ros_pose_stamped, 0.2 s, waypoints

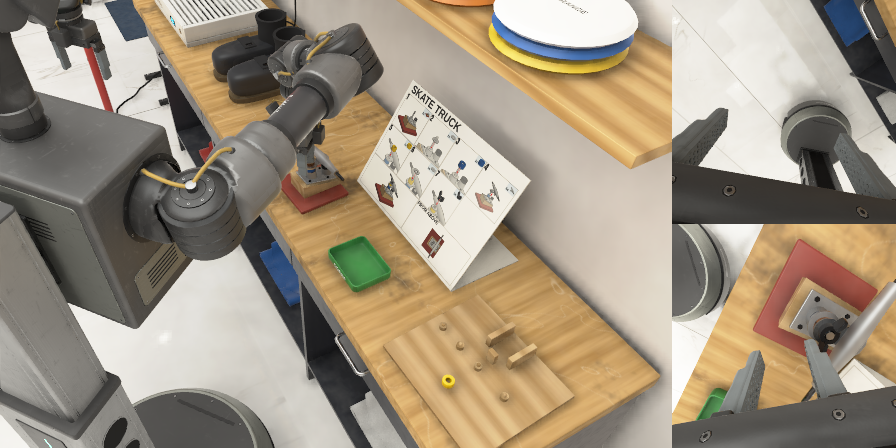R 584 -158 126, 0 0 -100, 99 12 0, 42. L 509 376 305, 0 0 -100, 0 -100 0, 110. Base. Camera -386 -660 1024, 64 28 -71, 40 -92 -1
right_pose: {position: {x: 0.5840, y: -0.1577, z: 0.1259}, orientation: {x: -0.664, y: -0.748, z: 0.000, w: 0.000}}
right_gripper: {position: 0.0425}
left_pose: {position: {x: 0.5091, y: 0.3760, z: 0.3051}, orientation: {x: 1.000, y: 0.000, z: 0.000, w: 0.000}}
left_gripper: {position: 0.1100}
base: {forward: 0.0000, left: 0.0000, turn_left: 0.000}

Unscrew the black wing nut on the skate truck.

right_pose: {position: {x: 0.6041, y: -0.1716, z: 0.1268}, orientation: {x: -0.677, y: -0.736, z: 0.000, w: 0.001}}
left_pose: {position: {x: 0.5095, y: 0.3760, z: 0.3048}, orientation: {x: 1.000, y: 0.000, z: 0.000, w: 0.000}}
